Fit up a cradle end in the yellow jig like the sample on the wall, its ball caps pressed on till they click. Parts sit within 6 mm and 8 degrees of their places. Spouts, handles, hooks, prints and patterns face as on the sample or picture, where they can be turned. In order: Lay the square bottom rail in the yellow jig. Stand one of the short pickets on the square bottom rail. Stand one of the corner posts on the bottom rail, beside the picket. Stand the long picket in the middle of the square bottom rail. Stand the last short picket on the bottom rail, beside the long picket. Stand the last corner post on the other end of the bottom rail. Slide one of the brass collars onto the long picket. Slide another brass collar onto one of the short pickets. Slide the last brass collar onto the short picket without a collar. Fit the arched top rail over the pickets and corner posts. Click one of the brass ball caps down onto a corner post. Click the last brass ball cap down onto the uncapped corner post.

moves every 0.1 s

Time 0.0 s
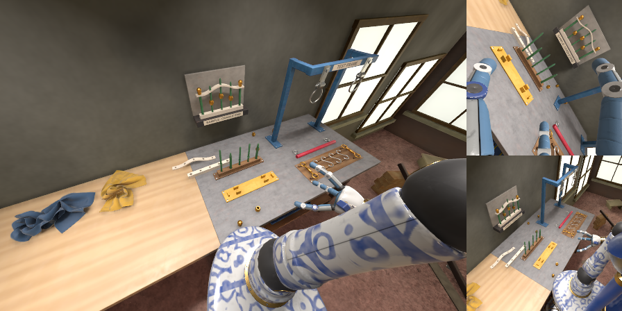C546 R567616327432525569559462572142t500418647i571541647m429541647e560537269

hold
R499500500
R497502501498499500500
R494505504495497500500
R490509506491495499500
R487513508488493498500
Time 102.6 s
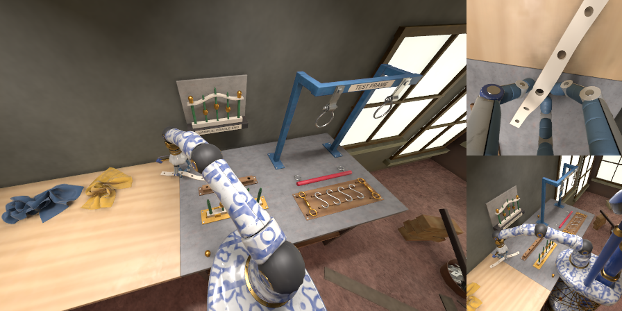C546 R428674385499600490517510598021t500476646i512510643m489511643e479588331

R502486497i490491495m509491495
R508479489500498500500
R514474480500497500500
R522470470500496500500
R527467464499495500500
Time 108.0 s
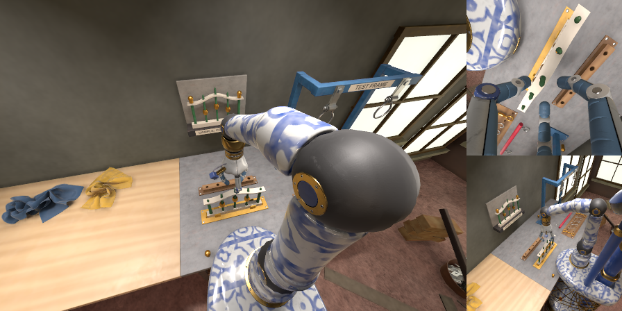C546 R500626335502599489477511597045t500469647i526515647m474516646e527531272

R500488500
hold
hold
hold
B500499500
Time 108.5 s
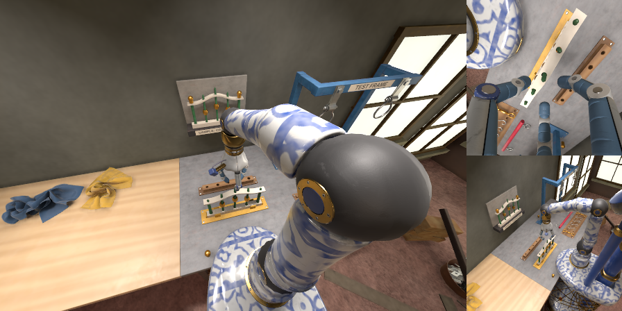C546 R500623335502599489477511597045t500469647i527515647m474516646e527531271

B499495500
B498490500
B497484500
B497478500
B496472500
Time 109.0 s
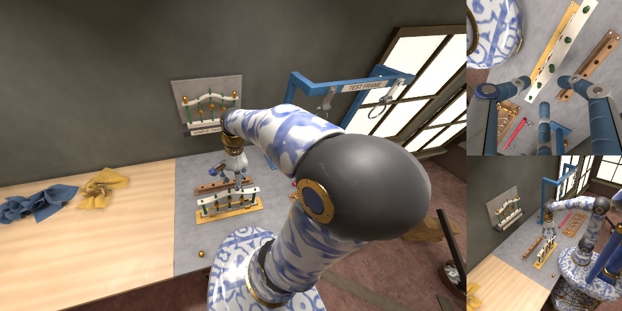C546 R501623335502599489477511597045t500469647i527515647m474516646e526531271

B495467501
B494463501
B493460500
B493455500
B492451500
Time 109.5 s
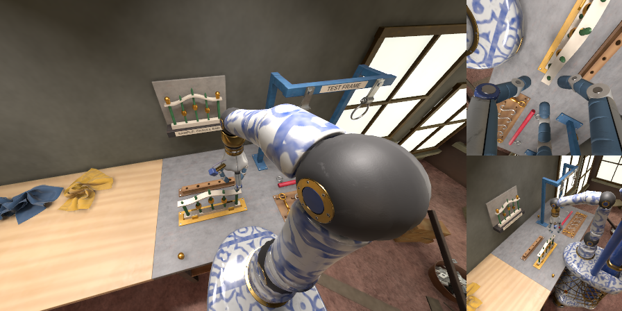C546 R500623335502599489477511597045t500469647i527515647m474516646e524531271

B492449501
B491447501
B491444501
B491442500
B491442500
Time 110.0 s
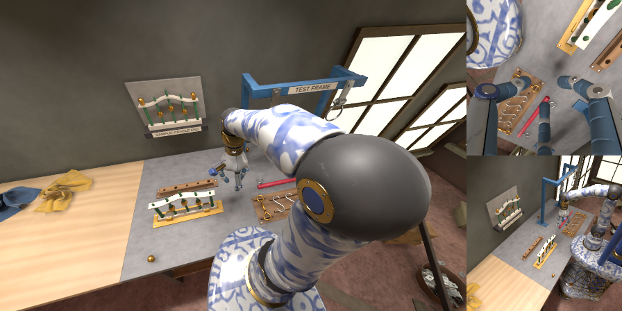C546 R500623335502599489477511597045t500469647i527515647m474516646e524531271

B491442501
B491443501
B491444501
B491445500
B491447500
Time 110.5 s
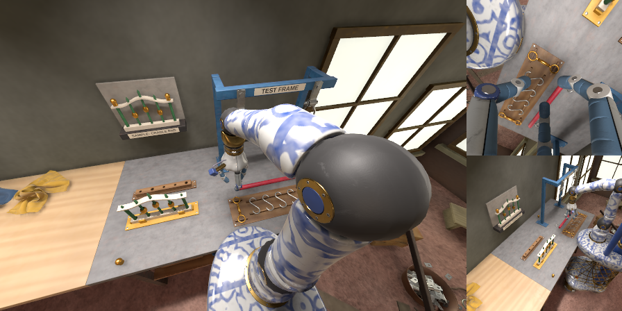C546 R500623335502599489477511597045t500469647i527515647m474516646e524531271

B492450500
B493453501
B493457501
B494461501
B494465500
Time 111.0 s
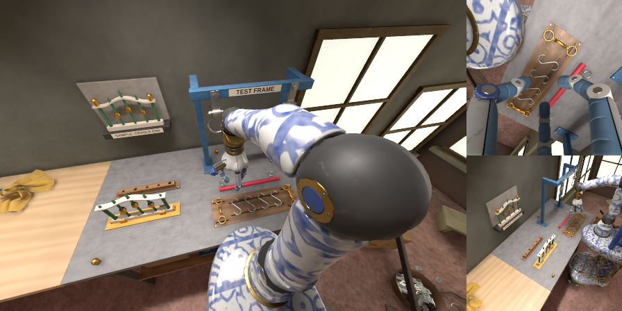C546 R502622337503599490477511597045t500469647i527515647m474516646e529531274

B493469497
B494474498
B497479500
B499486501
B500493502
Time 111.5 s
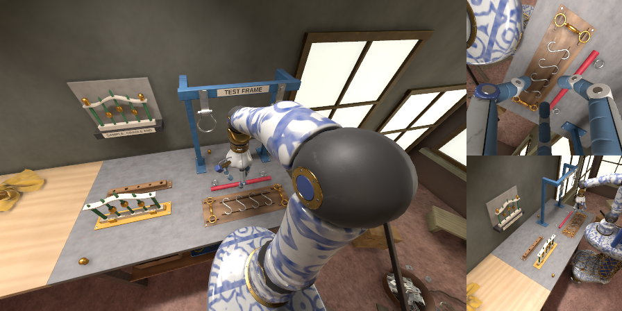C545 R506622340502599489477511597046t500469647i527515647m474516646e532531279

hold
hold
hold
hold
hold
hold
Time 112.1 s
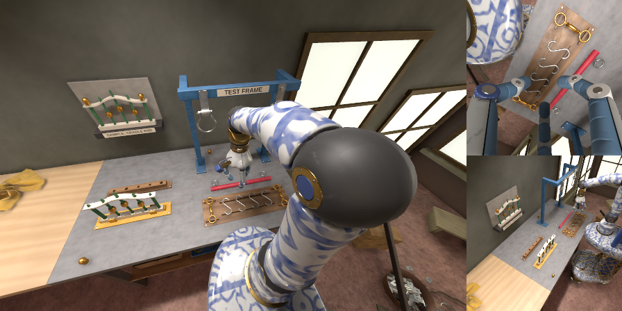C545 R506622340502599489477511597046t500469647i527515647m474516646e532531279

R501502508500501501500t500503500i497498500m503498500
R500504517501503501500t500504499i495497499m504497499
R496512530502505502500t500502500i498499500m501499500
R493522540503506503500t500504499i496498499m503498499
R492528547503508504500t500508497i491495496m509494496
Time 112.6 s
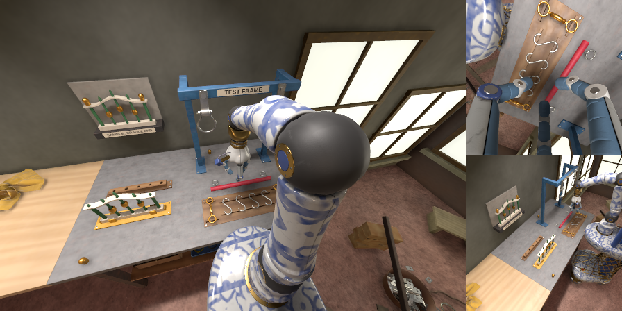C545 R504628353498600492484508598037t500474646i523513646m477514646e530532289

R492529549504509505500t500502500i498499500m502499500
R490529550505510506500t500498501i502501501m498501501
R488528550505511506500t500495502
R487527551504511506500
R486526552504511507500
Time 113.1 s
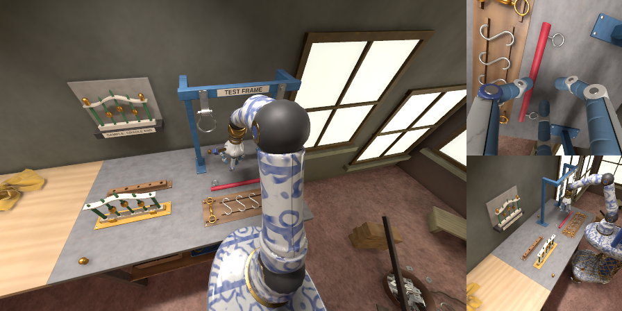C545 R498642378488599499502501600037t500473647i523513646m477513646e525540311

R484525551505512508500
R481523551505512508500
R479522551504512508500
R477521551504512508500
R475520549503512508500
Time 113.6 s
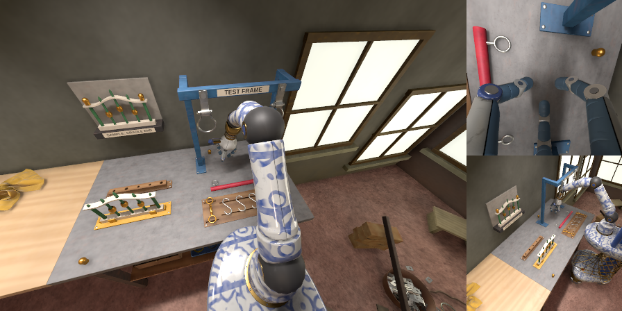C545 R487653403475597509524497597038t500473647i523513646m477514646e522553330

R472519548503511508500
R470518548503510508500
R468517547503510508500
R466517545502510507500
R466516540502509507500
